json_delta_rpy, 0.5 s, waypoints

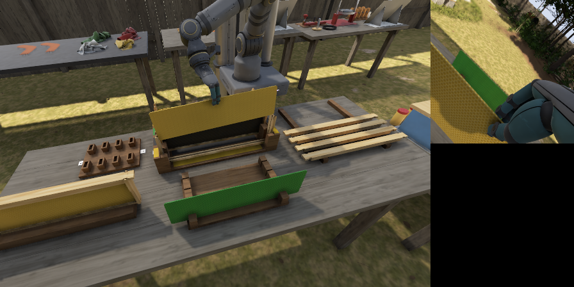R 420 -256 269, 8 11 -99, 99 8 9, 0, tips 13 33 105, 18 46 105, 4 45 105. Base. Camera 971 -385 613, -71 16 -69, 25 97 -3

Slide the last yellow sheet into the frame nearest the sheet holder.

{"arm": {"position": {"x": -0.2, "y": 4.2, "z": -18.7}, "rotation": {"roll": -1.5, "pitch": 0.0, "yaw": 0.0}, "thumb": {"thumb_x": 0.2, "thumb_y": 4.2, "thumb_z": -1.6}, "index": {"index_x": -0.3, "index_y": -1.4, "index_z": -0.4}, "middle": {"middle_x": 0.1, "middle_y": -0.6, "middle_z": -0.2}}, "base": {"forward": 0.0, "left": -0.1, "turn_left": 0.0}}
